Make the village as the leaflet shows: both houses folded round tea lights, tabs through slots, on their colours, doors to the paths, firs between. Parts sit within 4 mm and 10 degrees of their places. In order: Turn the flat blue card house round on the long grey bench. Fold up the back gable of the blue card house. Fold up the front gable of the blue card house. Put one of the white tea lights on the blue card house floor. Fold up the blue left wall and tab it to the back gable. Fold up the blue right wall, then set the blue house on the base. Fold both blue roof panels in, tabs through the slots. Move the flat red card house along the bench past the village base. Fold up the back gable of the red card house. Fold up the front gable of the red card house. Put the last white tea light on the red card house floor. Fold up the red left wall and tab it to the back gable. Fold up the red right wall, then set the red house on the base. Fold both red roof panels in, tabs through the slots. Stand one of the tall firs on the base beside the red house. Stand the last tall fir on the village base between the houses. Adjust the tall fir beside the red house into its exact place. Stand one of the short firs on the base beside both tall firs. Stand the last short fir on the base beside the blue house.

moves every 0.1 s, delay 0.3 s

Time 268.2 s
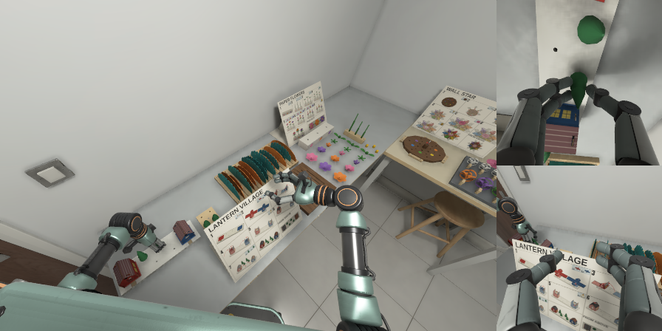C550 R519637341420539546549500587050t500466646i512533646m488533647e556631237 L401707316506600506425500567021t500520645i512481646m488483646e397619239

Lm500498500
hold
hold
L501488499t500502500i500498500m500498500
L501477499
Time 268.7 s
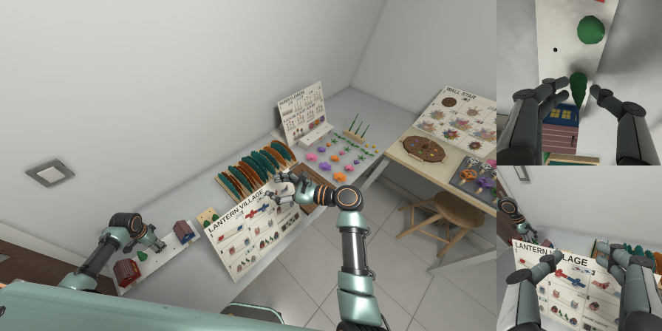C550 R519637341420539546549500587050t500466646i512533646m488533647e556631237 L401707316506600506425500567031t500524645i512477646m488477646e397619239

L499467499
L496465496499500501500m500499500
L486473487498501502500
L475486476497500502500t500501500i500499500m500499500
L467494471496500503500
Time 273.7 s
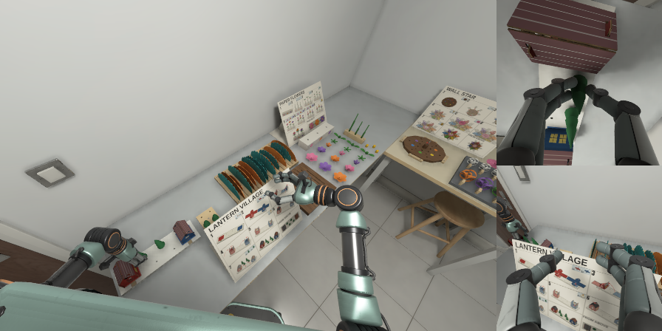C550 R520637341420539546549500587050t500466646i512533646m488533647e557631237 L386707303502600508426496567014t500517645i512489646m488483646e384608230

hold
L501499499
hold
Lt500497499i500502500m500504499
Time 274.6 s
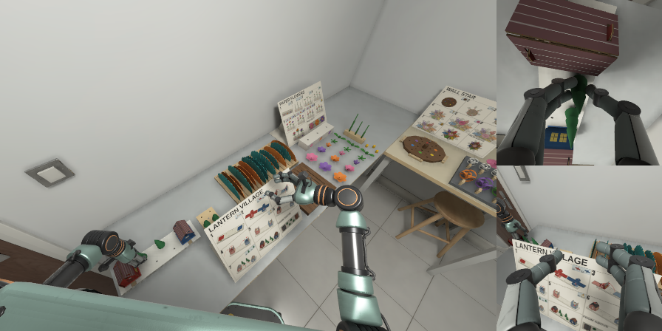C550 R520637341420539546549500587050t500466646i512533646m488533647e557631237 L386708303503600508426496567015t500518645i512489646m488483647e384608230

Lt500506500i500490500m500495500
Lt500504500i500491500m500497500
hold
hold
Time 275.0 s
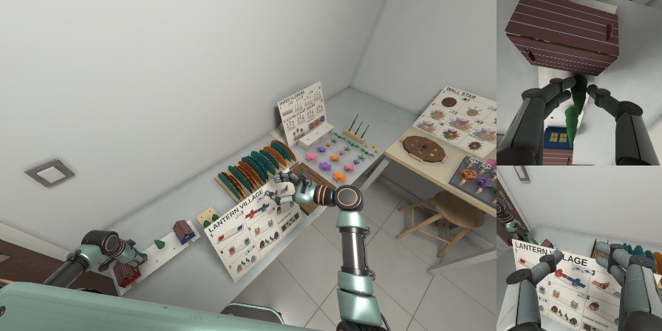C550 R520637341420539546549500587050t500466646i512533646m488533647e557631237 L386708303503600508426496567023t500522645i512485646m488479647e384608230

Li500498500
hold
hold
L500485499t500501500i500498500m500498500
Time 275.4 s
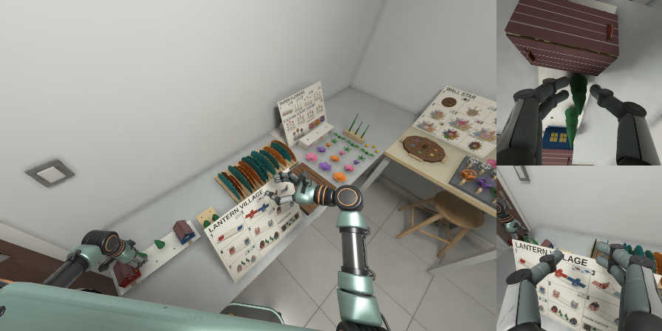C550 R520637341420539546549500587050t500466646i512533646m488533647e557631237 L386708303503600508426496567031t500525645i512477646m488477647e384608230

L502470500
L508462503
L517462507t500501500
L531473515499500500500
L543485522498500501500t500501500
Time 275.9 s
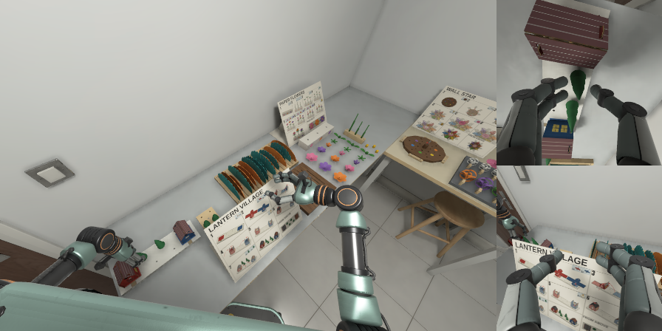C550 R520637341420539546549500587050t500466646i512533646m488533647e557631237 L387698303502600509426496567034t500526645i512475646m488475647e377600230

L550490526
L551490527499500501500
L550491526498500501500
L550492526
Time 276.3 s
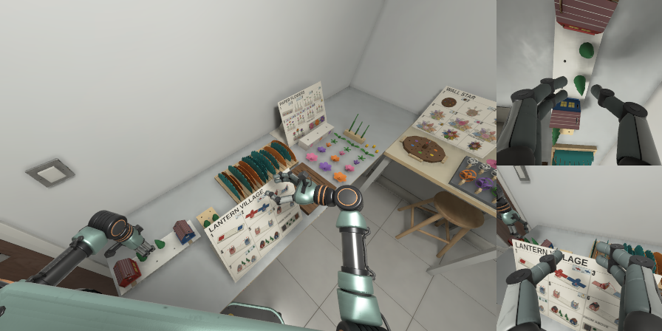C550 R520637341420539546549500587050t500466646i512533646m488533647e557631237 L403690312502600507426497567035t500527645i512475646m488475647e386610233

L550496527498500500500
L549500527498500501500i500499500m500499500
L547509528498500501500
L544517529
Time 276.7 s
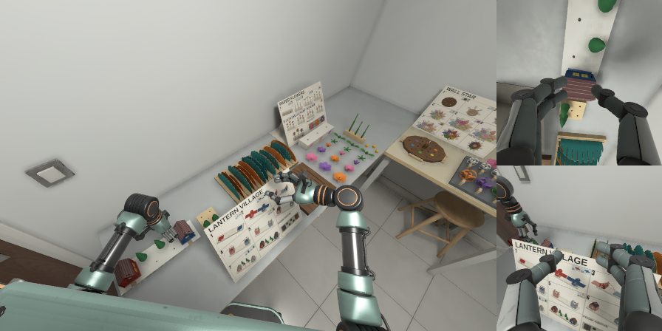C550 R519637341420539546549500587050t500466646i512533646m488533647e556631237 L423687323501600504426498567035t500527645i512475646m488475647e410626242

L543523530498500501500
L539522527
L525513517
L508504504
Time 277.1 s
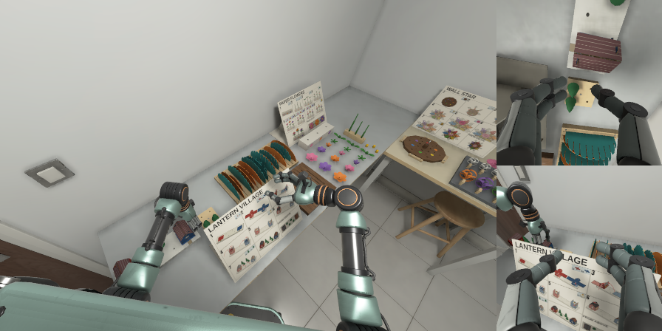C550 R519637341420539546549500587050t500466646i512533646m488533647e556631237 L442694336500600501426499567036t500527645i512474646m488474647e433630256

hold
hold
L499498499500500500500
hold
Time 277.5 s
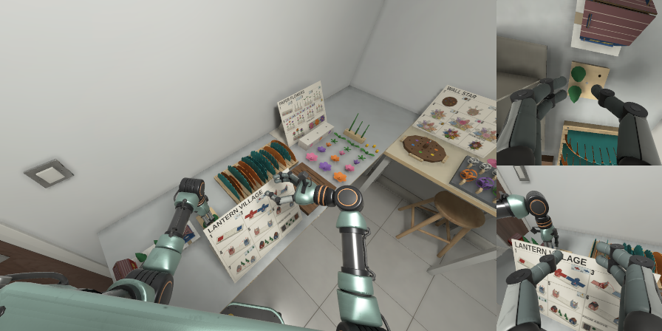C550 R519637341420539546549500587050t500466646i512533646m488533647e556631237 L448698340499600500426499567036t500527645i512474646m488474647e439629261

L500505500
L499515500
L498522499499500499500
L498524499
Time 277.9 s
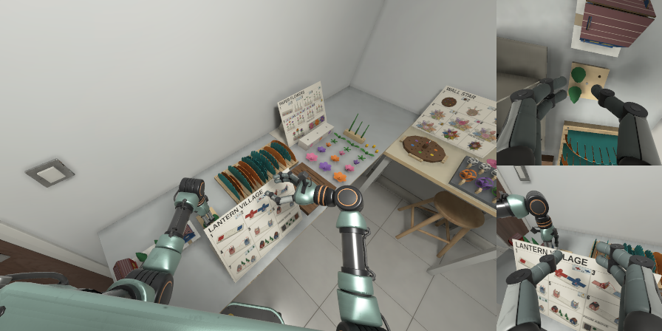C550 R519637341420539546549500587050t500466646i512533646m488533647e556631237 L448698340499600500426499567036t500527645i512474646m488474647e440629262

L499521499
L501515499
L501509499
hold
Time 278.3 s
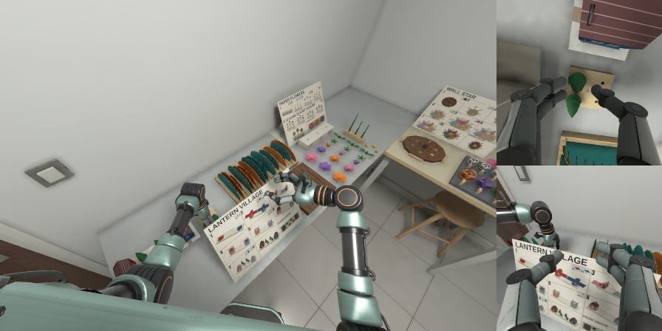C550 R519637341420539546549500587050t500466646i512533646m488533647e556631237 L448708340500600499426501567036t500527645i512474646m488474647e439628264

L500500499
Lt500496500i500504500m500505500
Lt500495500i500505500m500506500
hold
Lt500495500i500505500m500506500
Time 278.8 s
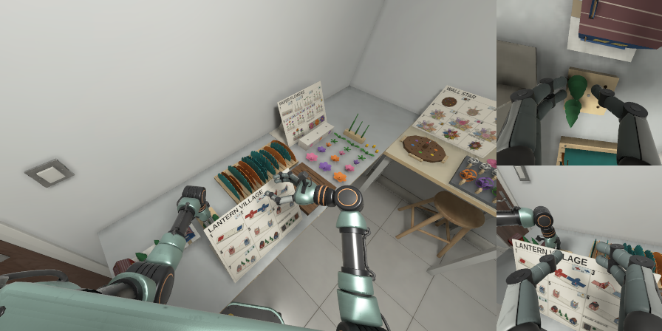C550 R519637341420539546549500587050t500466646i512533646m488533647e556631237 L448711340500600499426501567035t500526645i512474646m488474647e440628265

Lt500495500i500505500m500506500
Lt500495500m500506500
Lt500495500i500505500m500506500
Lt500499500i500501500m500502499
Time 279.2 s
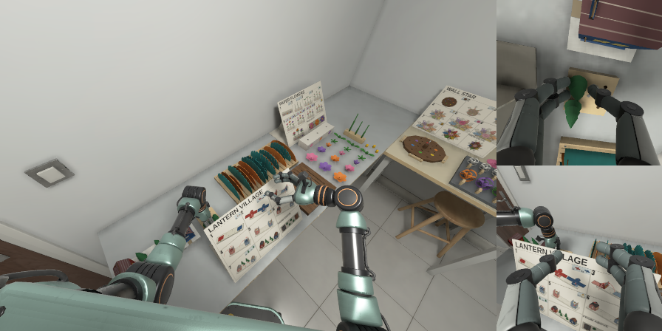C550 R519637341420539546549500587050t500466646i512533646m488533647e556631237 L448711340500600499426501567022t500520645i512480646m488482647e440628265

Lt500496498i500502499m500504498
Lt500492497i500504498m500506497
Lt500490496i500506498m500507497
hold
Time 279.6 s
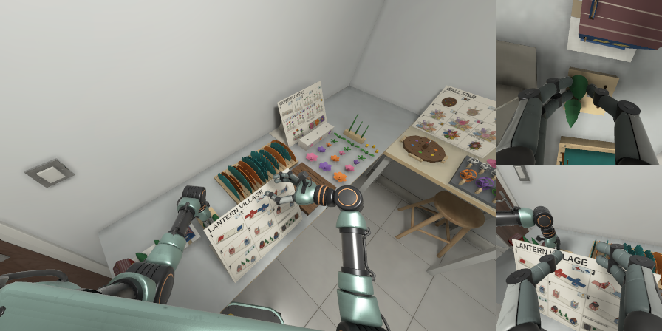C550 R519637341420539546549500587050t500466646i512533646m488533647e556631237 L448711340500600499426501567020t500519646i512482647m488484647e440628265

Lm500507498
hold
Li500506498
L500498499
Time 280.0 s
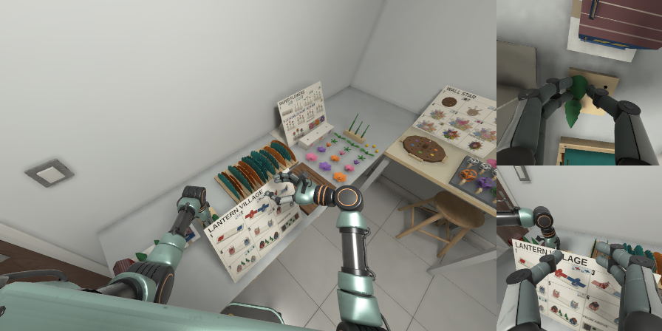C550 R519637341420539546549500587050t500466646i512533646m488533647e556631237 L448711340500600499426501567017t500518645i512482646m488484646e440628265

L500492499
L500484499
L498471497
L496460492
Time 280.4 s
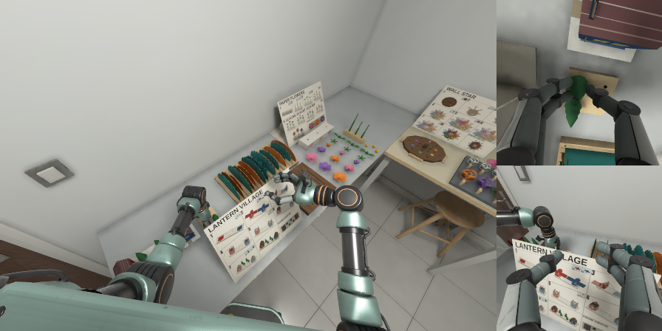C550 R519637341420539546549500587050t500466646i512533646m488533647e556631237 L448709340500600499426501567017t500518645i512482646m488484647e440628265

L489457480
L482459468
L479463462
L478465462
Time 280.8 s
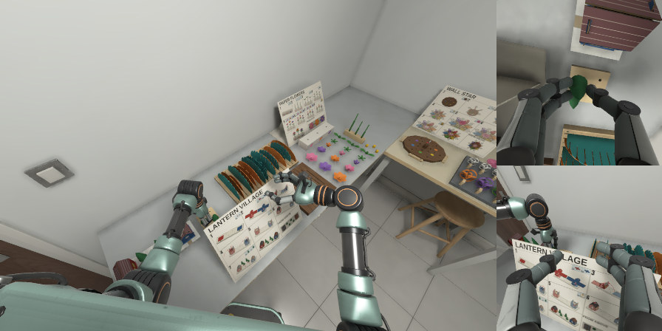C550 R519637341420539546549500587050t500466646i512533646m488533647e556631237 L446695337500600500426500567017t500518645i512483646m488484647e437630258

L474469462
L470476463
L464494469
L457512475
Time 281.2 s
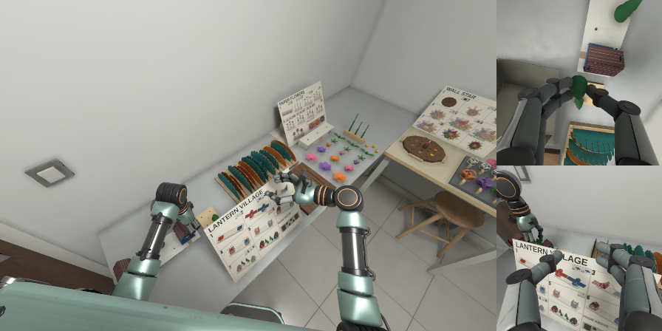C550 R519637341420539546549500587050t500466646i512533646m488533647e556631237 L437680322500600500426500567017t500518645i512483646m488484647e423630243

L454525481
L455528484
L454530484
L458527485
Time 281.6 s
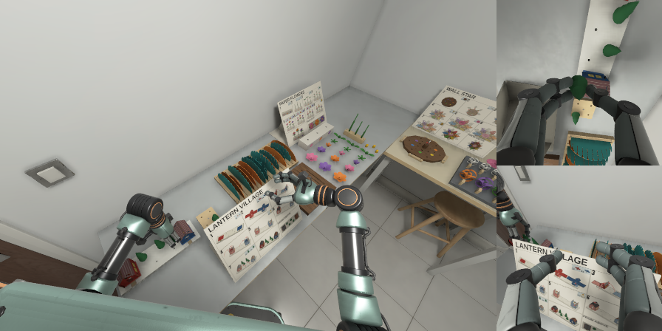C550 R520637341420539546549500587050t500466646i512533646m488533647e557631237 L420683311500600499426500567017t500518645i512483646m488484647e401621234

L474516490
L491505496
hold
hold
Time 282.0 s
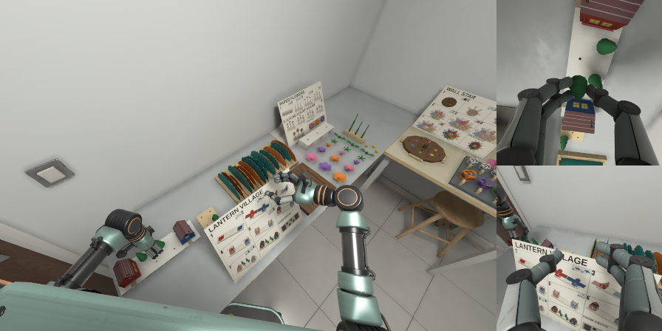C550 R520637341420539546549500587050t500466646i512533646m488533647e557631237 L404694306501600499426501567017t500518645i512483646m488484647e389613231

hold
hold
L501499499
L502499499
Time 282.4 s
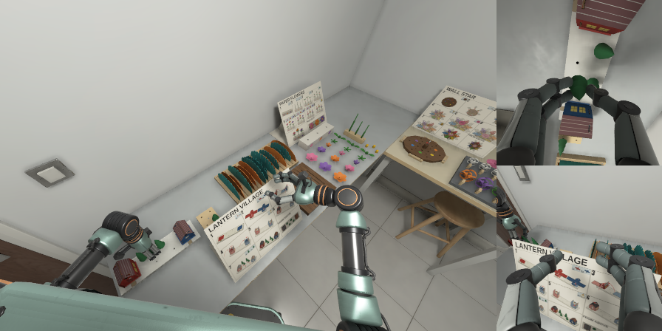C550 R519637341420539546549500587050t500466646i512533646m488533647e556631237 L404694306500600499426501567017t500518645i512483646m488484647e389613231

hold
hold
hold
L497504493501500502500
L494510488501500504500
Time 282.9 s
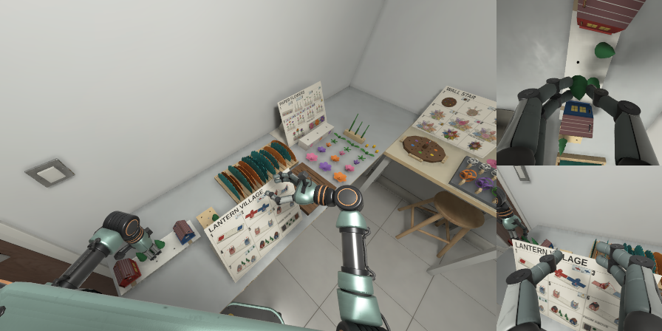C550 R519637341420539546549500587050t500466646i512533646m488533647e556631237 L404694306500600499426501567017t500518645i512483646m488484647e389613231

L494514487501500505500
L496515489501500504500
L498517493
L499518496500500501500
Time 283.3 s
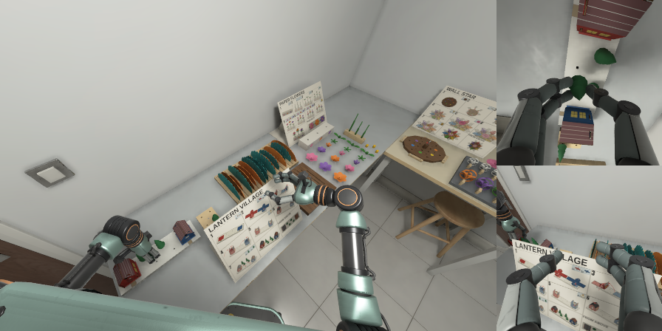C550 R520637341420539546549500587050t500466646i512533646m488533647e557631237 L402698302496600500426497567017t500518645i512483646m488484647e391614228

L500514499
L501509499
L501503499
hold
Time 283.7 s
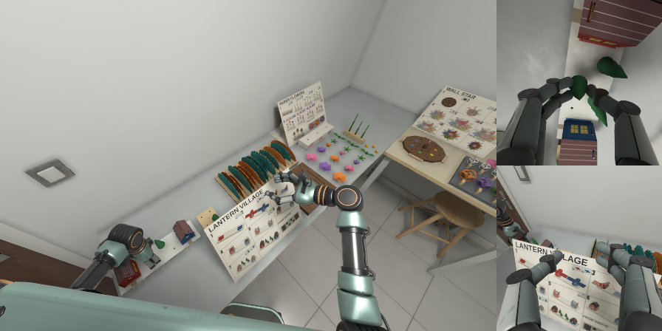C550 R519637341420539546549500587050t500466646i512533646m488533647e556631238 L401706301494600501426495567017t500518645i512483646m488484647e395617227

hold
L500499499
L499500500
L499501500
L500502499
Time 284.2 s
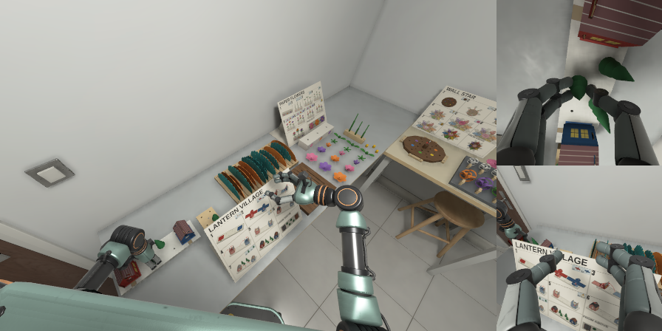C550 R519637341420539546549500587050t500466646i512533646m488533647e556631237 L401707301494600501426495567017t500518645i512483646m488484647e396617228

L501502499
L501502499
hold
hold
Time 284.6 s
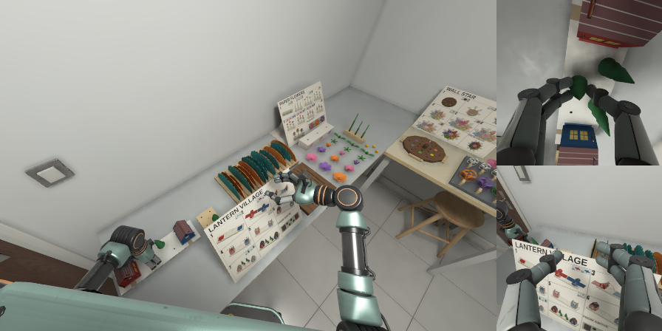C550 R520637341420539546549500587050t500466646i512533646m488533647e556631237 L401708301494600501426495567017t500518645i512483646m488484647e397618228

L500499499
hold
hold
hold
hold
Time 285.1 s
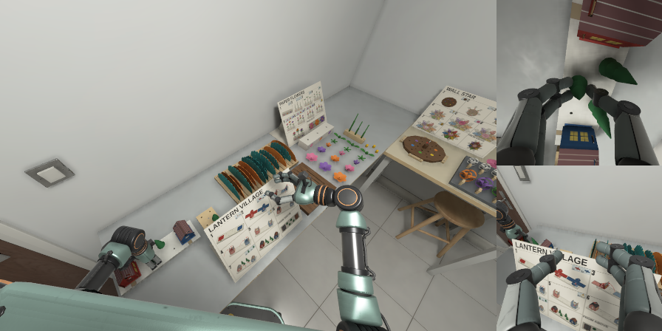C550 R519637341420539546549500587050t500466646i512533646m488533647e556631237 L401708301494600501426495567017t500518645i512483646m488484647e397618228

L500499499
hold
hold
L500501499
L500504499
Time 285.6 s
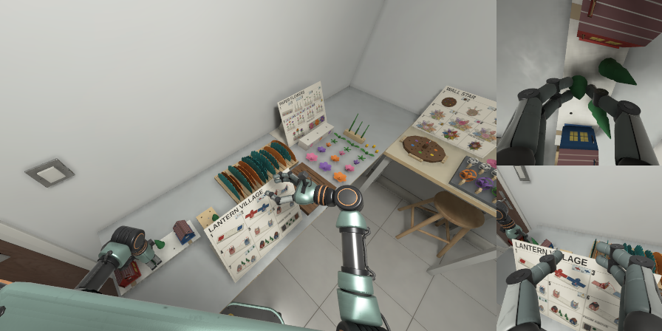C550 R519637341420539546549500587050t500466646i512533646m488533647e556631237 L401708301494600501426495567017t500518645i512483646m488484647e397618228

L500505499
L500504499t500494498i500504499m500505499
Lt500498500i500501500m500502500
Lt500501500i500499500m500499500
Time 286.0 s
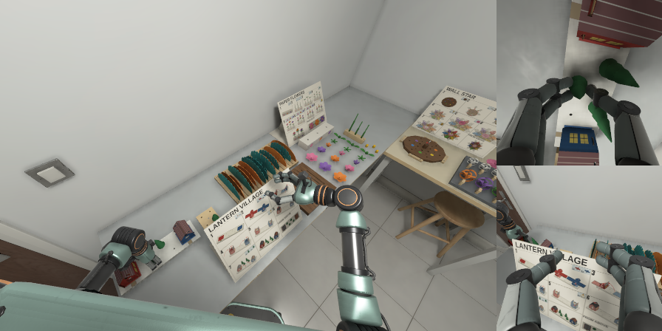C550 R519637341420539546549500587050t500466646i512533646m488533647e556631237 L401710301494600501426495567017t500518645i512483646m488484647e398618228

Lt500502500i500498500m500498500
Lt500504500i500496500m500497500
Lt500504500i500495500m500496500
Lt500506500i500494500m500493499
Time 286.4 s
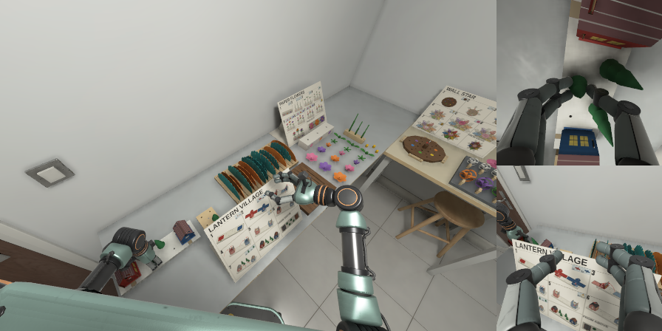C550 R519637341420539546549500587050t500466646i512533646m488533647e556631237 L401710301494600501426495567020t500519645i512482646m488483647e398619228

Li500496500
Lm500496500
L501499499
hold
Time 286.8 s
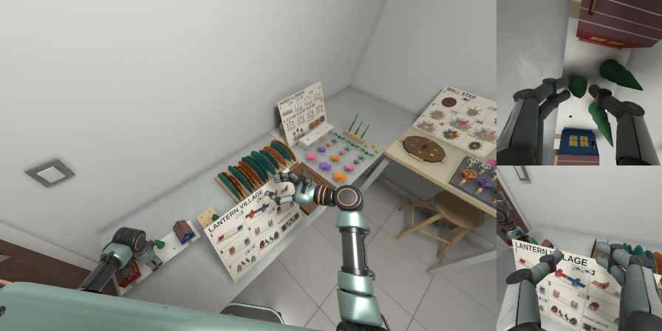C550 R519637341420539546549500587050t500466646i512533646m488533647e556631237 L400710301494600501426495567031t500525645i512476646m488477646e398619228

hold
L501487499t500502500i500498500m500499500
L501474499
L502464501501500500500i500499500
L506460505502500500500
L517465515506500499500
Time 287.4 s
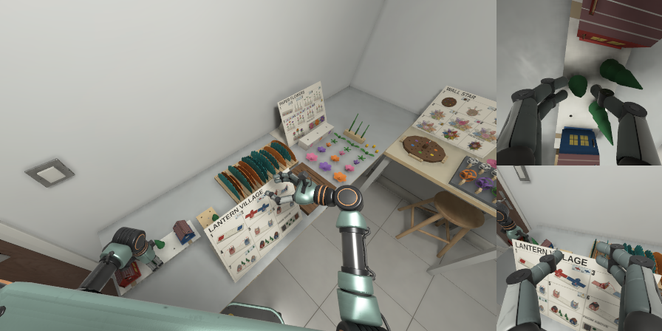C550 R519637341420539546549500587050t500466646i512533646m488533647e556631237 L401707301494600501426495567035t500527645i512475646m488475647e395617227

L528471525510500499500
L533477530511500499500
L535479531511500499500
L537487531507500498500
